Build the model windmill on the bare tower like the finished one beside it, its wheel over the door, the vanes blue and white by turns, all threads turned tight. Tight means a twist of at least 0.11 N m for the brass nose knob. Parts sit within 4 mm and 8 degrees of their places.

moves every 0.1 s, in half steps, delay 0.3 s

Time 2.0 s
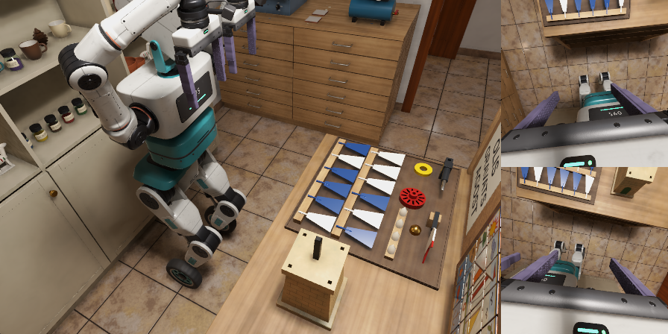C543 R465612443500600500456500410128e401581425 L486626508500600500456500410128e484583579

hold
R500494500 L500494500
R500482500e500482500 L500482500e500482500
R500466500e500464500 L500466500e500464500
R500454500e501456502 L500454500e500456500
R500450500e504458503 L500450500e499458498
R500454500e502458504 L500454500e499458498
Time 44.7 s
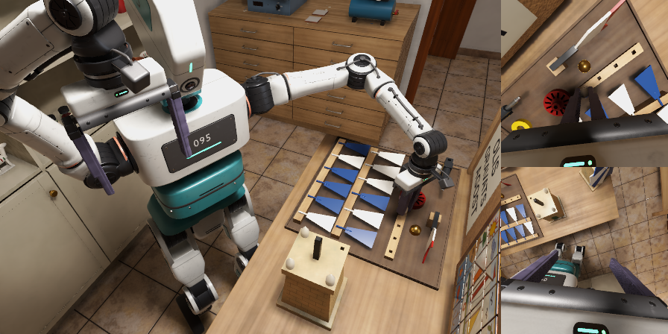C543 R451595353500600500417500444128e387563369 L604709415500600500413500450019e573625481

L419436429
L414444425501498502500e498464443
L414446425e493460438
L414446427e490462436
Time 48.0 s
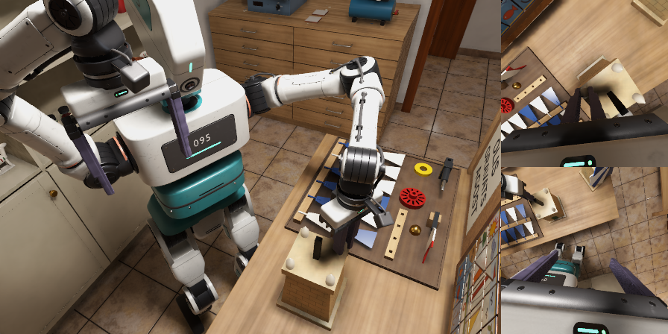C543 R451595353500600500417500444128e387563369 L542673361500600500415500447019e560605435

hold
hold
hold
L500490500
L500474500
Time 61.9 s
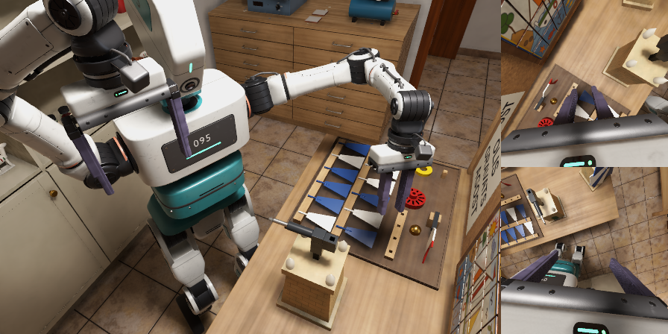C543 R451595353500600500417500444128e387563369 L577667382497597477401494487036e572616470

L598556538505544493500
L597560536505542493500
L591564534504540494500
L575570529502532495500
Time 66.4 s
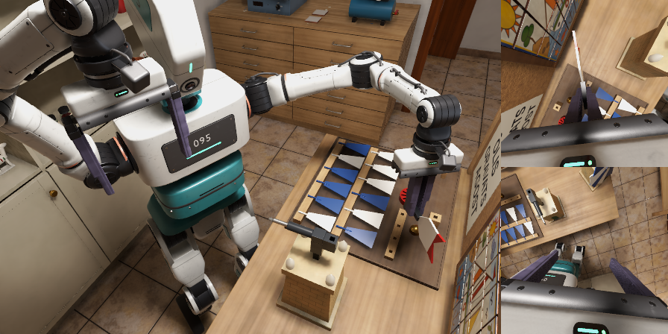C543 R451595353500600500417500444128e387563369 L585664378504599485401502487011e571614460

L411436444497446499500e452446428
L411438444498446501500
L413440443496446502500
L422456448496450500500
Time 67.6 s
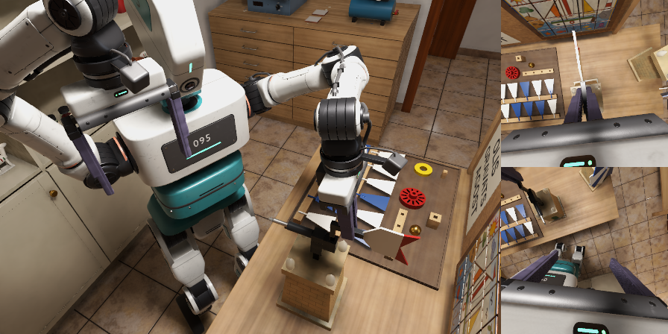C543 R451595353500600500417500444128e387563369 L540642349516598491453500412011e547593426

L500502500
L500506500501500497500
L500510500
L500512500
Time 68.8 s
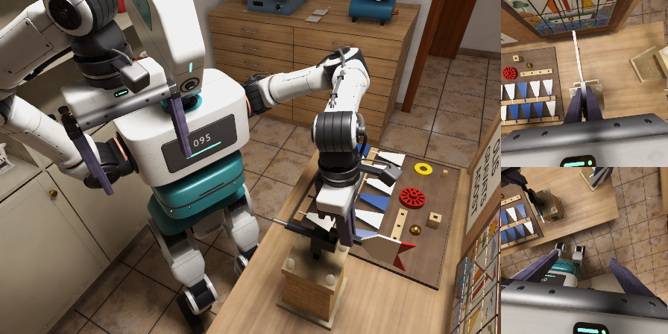C543 R451595353500600500417500444128e387563369 L540647349518598491453501412011e548594426

L500512500
L500510500
L500510500
hold
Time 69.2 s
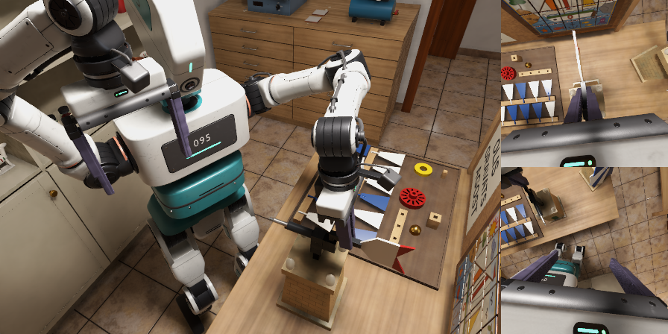C543 R451595353500600500417500444128e387563369 L540650349517598491453501412011e549595426

L500502500
hold
hold
L500502500500500500525
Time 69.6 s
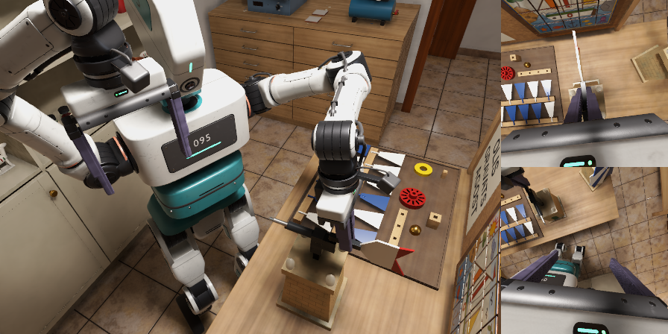C543 R451595353500600500417500444128e387563369 L540651349517598491453501412011e550596426

hold
hold
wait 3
L500492500
L500476500
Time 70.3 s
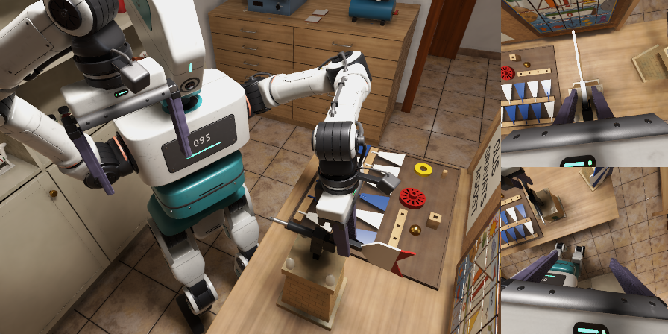C543 R451595353500600500417500444128e387563369 L540651349517598492453501412036e550596426

L500460500
L501448502500502500500
L508440507
L523434515499504498500e490472516
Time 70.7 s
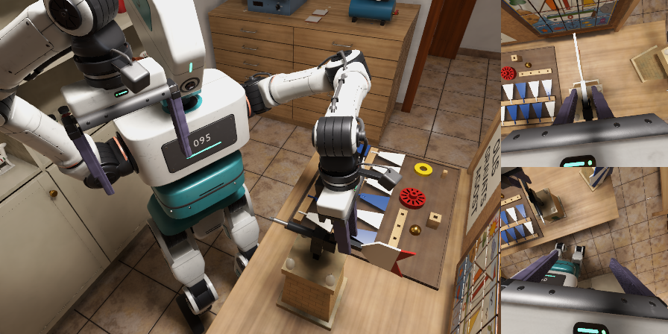C543 R451595353500600500417500444128e387563369 L540648349517598492453501412036e549596426

L541444528499508498500
L561472550499510498500
L576506565499510498500
L579532572499510498500e561524585
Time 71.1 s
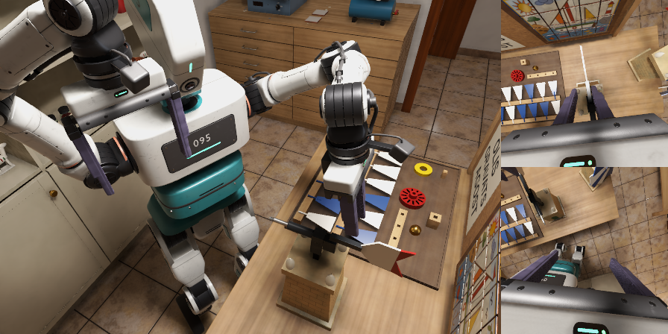C543 R451595353500600500417500444128e387563369 L543634352518598490451500413036e547591427

L578550575499510498500e559532589
L576558574499510498500e553540590
L573562573499510498500
L570566572500508500500
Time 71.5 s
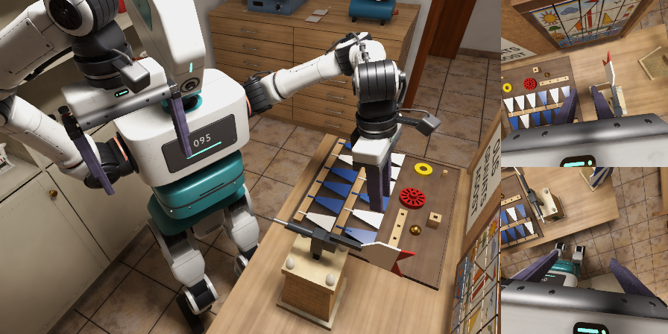C543 R451595353500600500417500444128e387563369 L560637366518598488444500417036e557593442

L569568573500508500500
L567568574499508498500
L567568574499506498500e512548581
L567570574502506499500e504544579
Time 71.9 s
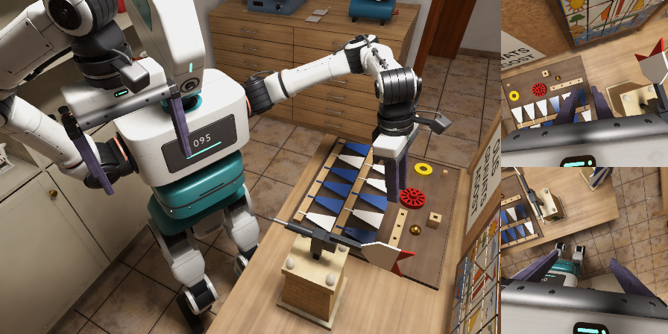C543 R451595353500600500417500444128e387563369 L576651382518597485438499422036e568603462

L564570573502506499500
L564572573499506498500
L564572573499506498500
L562572574499506498500
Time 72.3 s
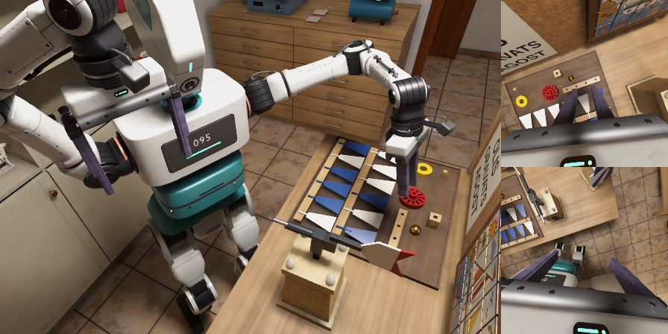C543 R451595353500600500417500444128e387563369 L591667399518597484434500425036e571615481

L562572574499506498500
L560574573
L555578568500504500500
L548580559499504498500
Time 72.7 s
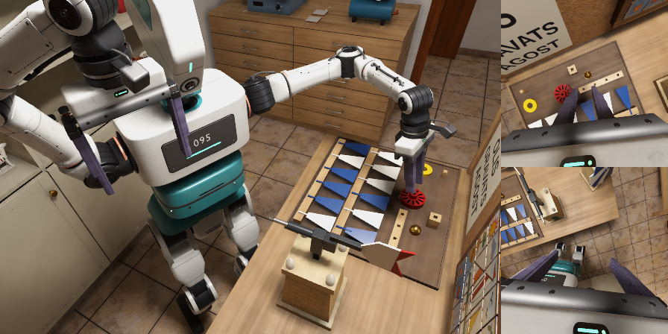C543 R451595353500600500417500444128e387563369 L605683415518597482430500429036e569626496

L535572543499502498500
L518558522
L505540506
L500518500
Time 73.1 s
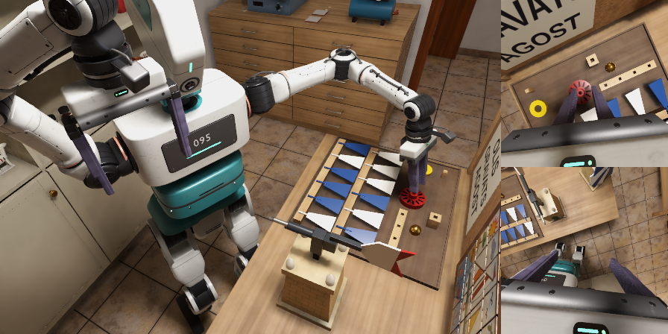C543 R451595353500600500417500444128e387563369 L617701429517597481428499431036e565632505

L500502500
hold
hold
hold
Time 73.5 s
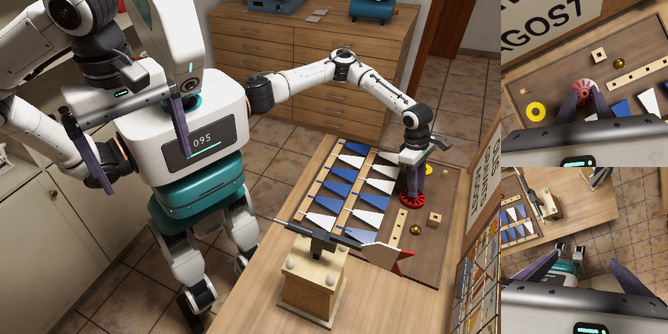C543 R451595353500600500417500444128e387563369 L618708431518597481428500431036e565633506

L498510501502502499500
L498520501
L498524501
L500520500
L500510500
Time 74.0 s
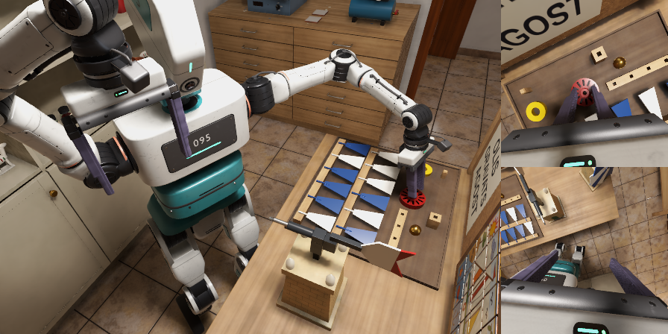C543 R451595353500600500417500444128e387563369 L618709431518597482427500431036e565633506

hold
L500500500
hold
L500500500500500500464
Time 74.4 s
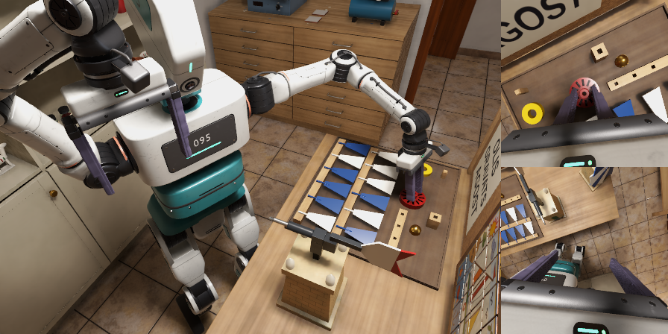C543 R451595353500600500417500444128e387563369 L618712431518597482427500431036e565633505

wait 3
L500498500
L500484500
L500466500
L500450500
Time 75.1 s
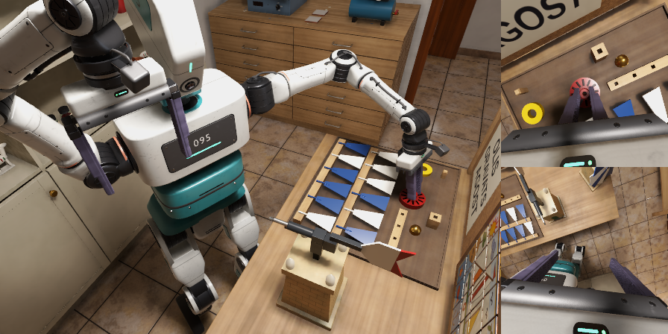C543 R451595353500600500417500444128e387563369 L618712431518597482427500431022e565633505

L500442500
L500450500
L500464500
L500482500
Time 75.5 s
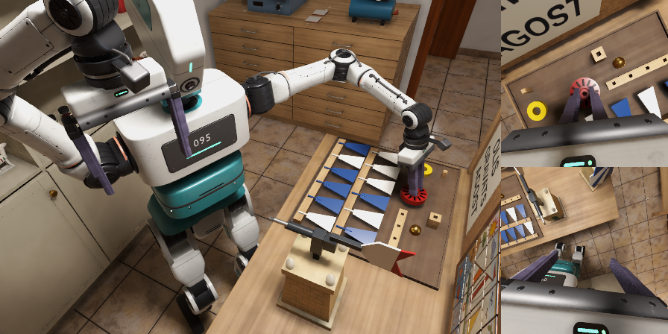C543 R451595353500600500417500444128e387563369 L618706431518597481427500431022e565633506

L500494500
hold
hold
hold
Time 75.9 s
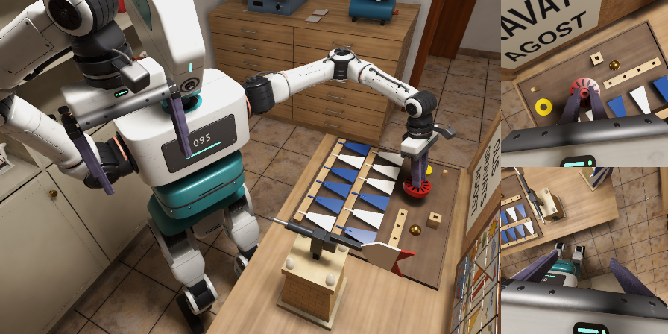C543 R451595353500600500417500444128e387563369 L618698431518597482427501431022e564632507

B497500507
B492500519
L500500504 B487500532
R500498504 B482499544
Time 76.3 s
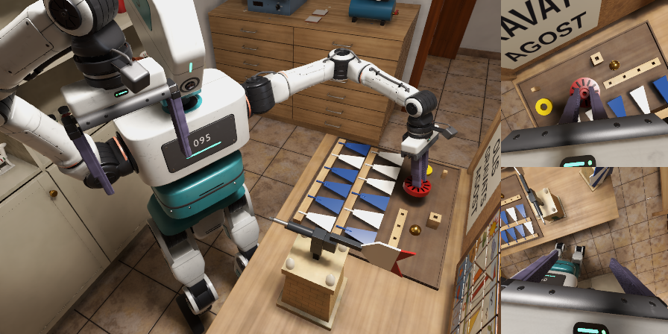C543 R451595353500600500418500443128e387563369 L618697432518597482427501431022e564632507

B478499554
L499498503 B475499562
B473498568
R501500502 B472498572
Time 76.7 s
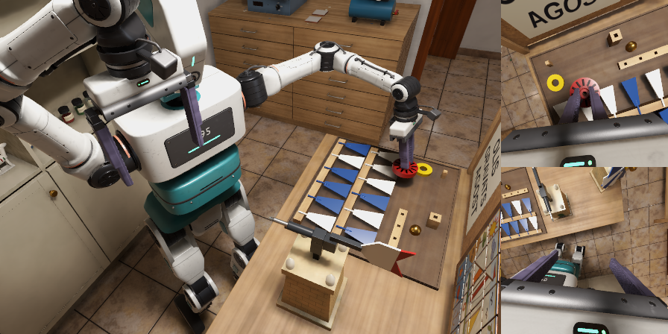C543 R458595360500600500424500435128e391563369 L614698457520597484435501424022e555632522

B472498573
B472498572
B473498567
B476499561
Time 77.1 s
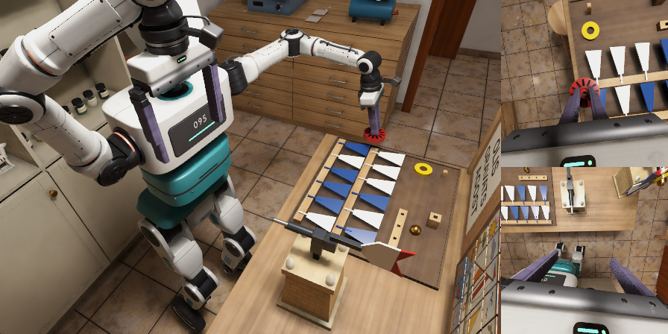C543 R468595375500600500440500420128e400563370 L600697504523597488453500412022e529632554

B480499552
B484499542
L501500497 B488499530
R498500496 L501500497 B493500517
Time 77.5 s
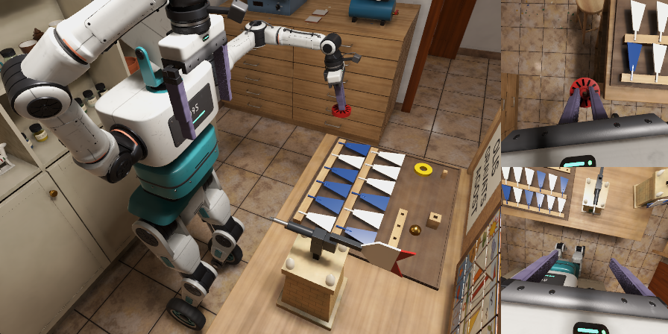C543 R474595391500600500457500410128e410563372 L577697544525597493472500404022e497632579

L502500495 B496500503
B493500488
B484501473
L499498498 B474501460
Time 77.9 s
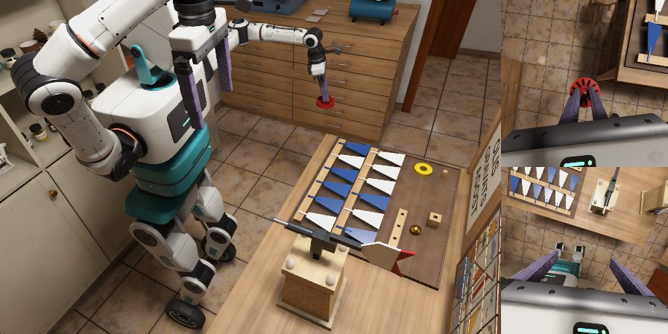C543 R475594398500600500465500406128e413563374 L566697557526597495480500402022e480632588

R492498502 B466501448
B460502439
B456503432
R498500501 L500500500 B455503430
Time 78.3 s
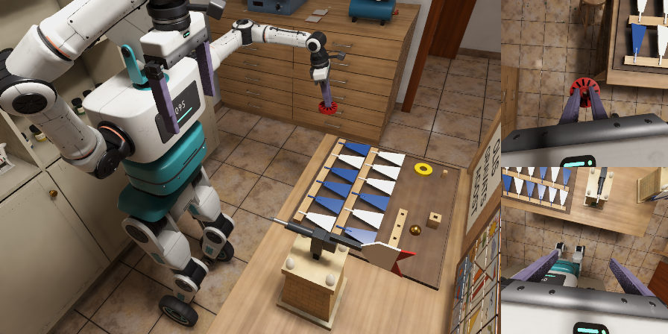C543 R460595395499600500456500410128e400563377 L567698545524597493470500405022e483632585

B456503431
B459503436
B464502444
L501500502 B471501454
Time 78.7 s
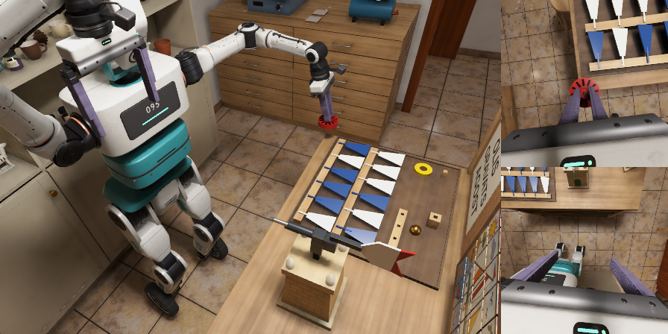C543 R426595395500600500438500422128e365563389 L563698519523597488451501413022e489632577

B480501467
R504500498 B489501482
R506500499 L503502501
L502502504
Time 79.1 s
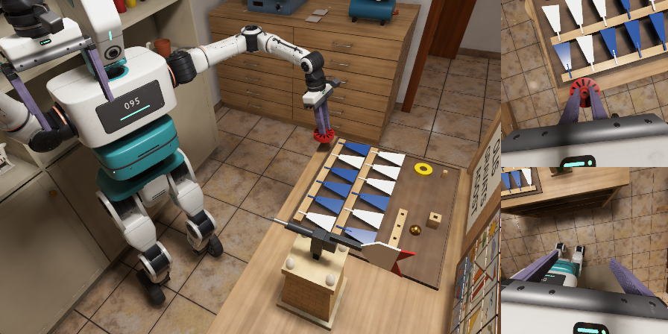C543 R401595401500600500426500433128e337563406 L556697501520597484437501422022e493632569

hold
hold
hold
hold
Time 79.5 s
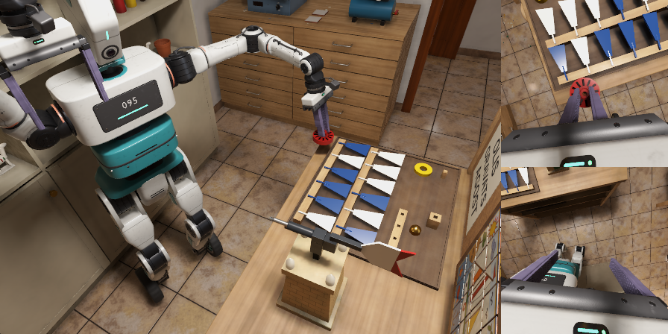C543 R399595401500600500425500434128e333563410 L555698499520597484436500423022e493632568

hold
L491494482499502494500
L480486461497504486500
L466478439495506478500
L454474423494508471500
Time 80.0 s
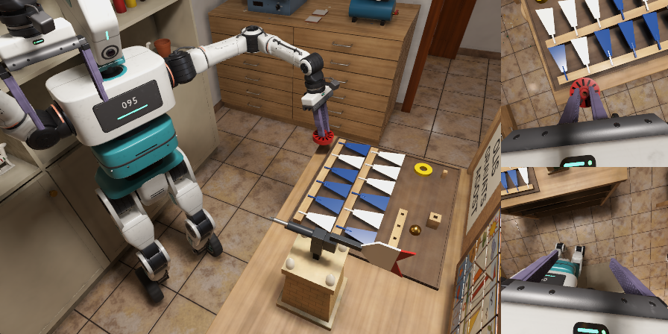C543 R399595401500600500425500434128e333563410 L555698499520597484436500423022e493632568

L446470411494510467500
L443466406492512466500
L439464403492512466500
L438464404493512465500
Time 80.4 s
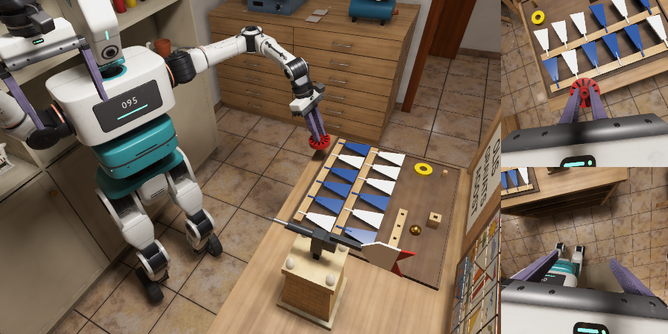C543 R399595402500600500425500434128e333563410 L548693487535592480434509426022e493632568

L438464406493512463500e537482427
L438464406491510464500e540478410
L438462404491510464500e539478386
L438462404493512465500
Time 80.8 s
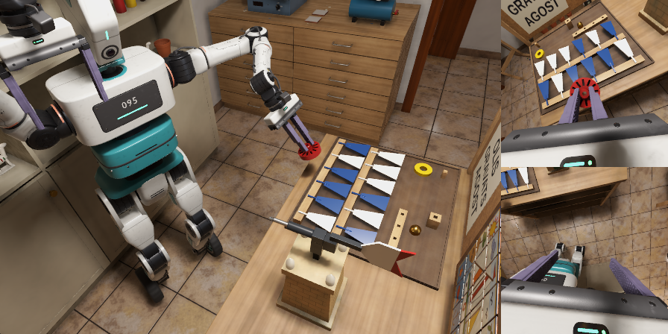C543 R399595402500600500425500434128e333563410 L535685466556578472432524431022e498631560

L438462404493512465500
L436462405493512463500
L435460403493512463500e492492352
L435460403493510463500e477492353
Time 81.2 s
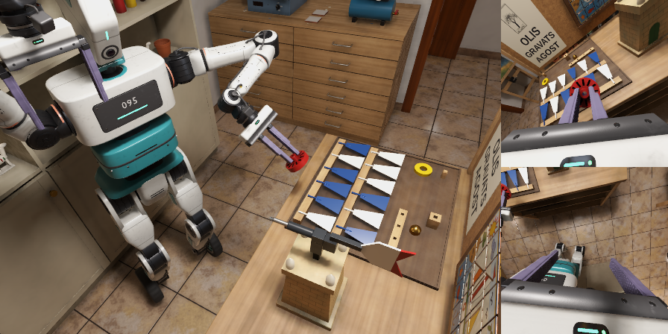C543 R399595401500600500425500434128e333563410 L521677444573558462435539435022e506626535

L437460402493510463500e464498363
L438462399493512465500e453498378
L439460398493512465500e443496388
L443460397493512463500e438496399
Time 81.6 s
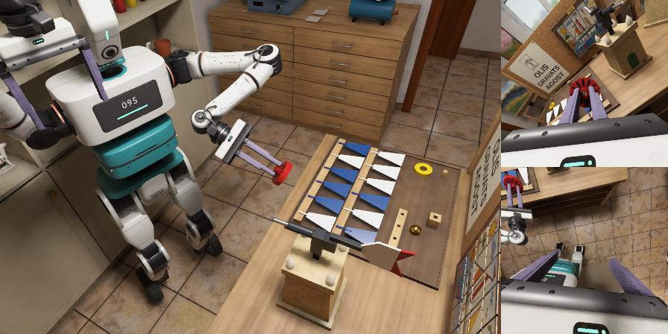C543 R399595401500600500425500434128e333563410 L506668423582533453443553437022e505625502

L450462393493514463500e436498414
L458462391493514465500e440498430
L481466397495510469500e451500448
L506476410497508477500e465500466
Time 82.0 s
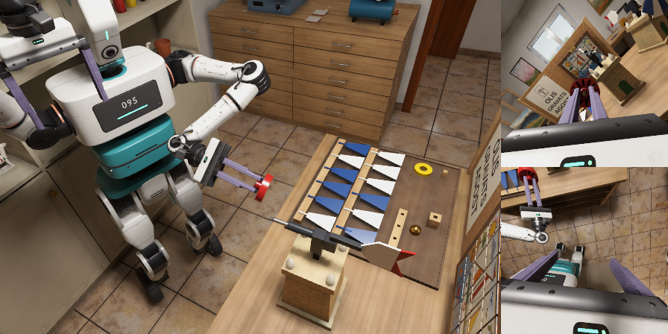C543 R399595401500600500425500434128e333563410 L493659400584507446454564438022e492625477

L525488438498508487500
L532496466500504496500
L525500487
L510502497
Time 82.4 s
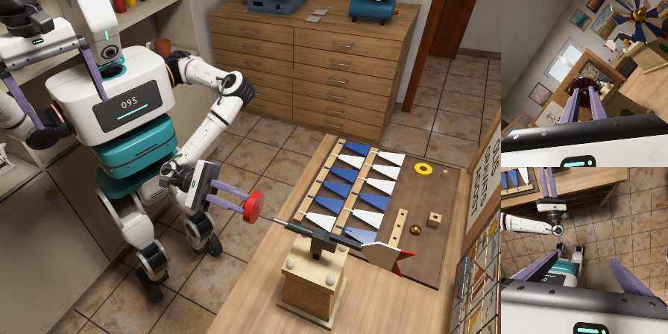C543 R399595401500600500425500434128e333563410 L488652378579485440466570437022e481625464

hold
hold
L504500500
L508502498
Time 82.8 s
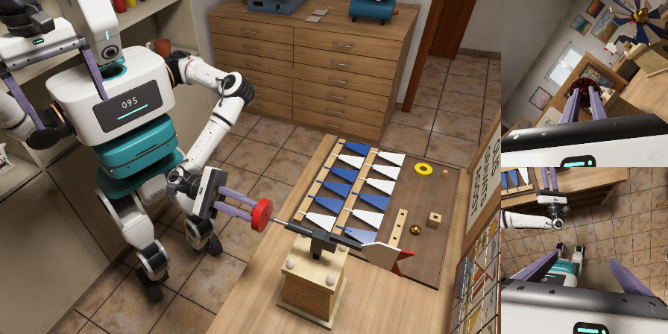C543 R399595401500600500425500434128e333563410 L492652373577483439466571438022e481625465

L510502497
L510502497502500499500
L511500495
L511500495
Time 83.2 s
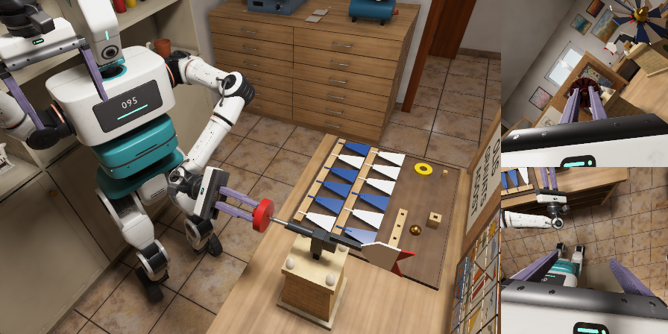C543 R399595401500600500425500434128e333563410 L494652373578483439466571438022e482625465

L509500495
L509500495
L509500495
L511500495
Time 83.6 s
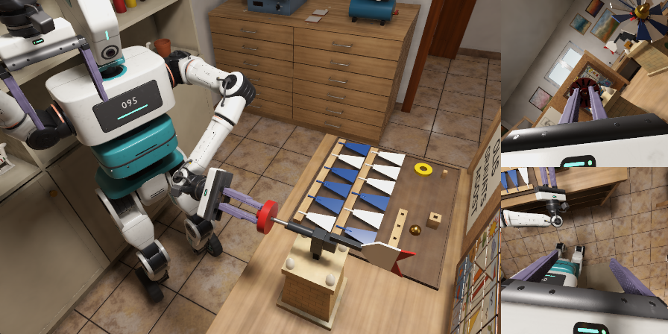C543 R399595401500600500425500434128e333563410 L496652372578483439467571438022e482625465

L511500495
L511500495
L509500495
L509500495
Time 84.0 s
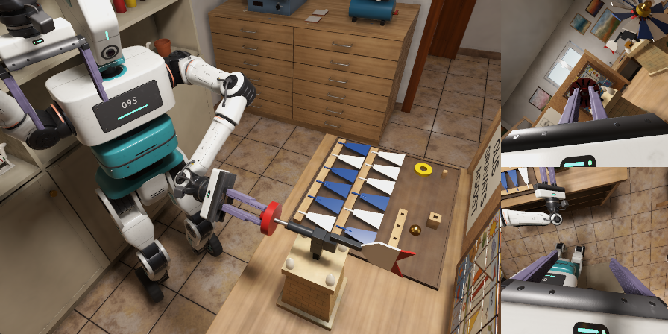C543 R399595401500600500425500434128e333563410 L498652371578483439467571438022e482626465

L509500495
L511500495e495496496
L511500495
L509498495
